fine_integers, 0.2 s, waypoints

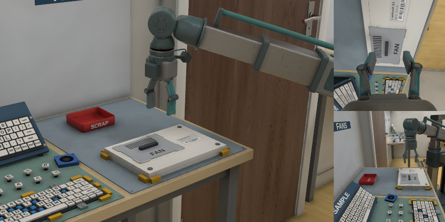R 236 -666 137, 0 0 -100, 41 91 0, 60. Base. Camera 1542 -230 653, -89 -29 -36, -31 95 2
23625,-66566,13716,-6528,-30697,-30,6001,0,0,0

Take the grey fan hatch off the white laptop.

24696,-67586,12590,-8345,-30342,0,5998,-20,27,-9
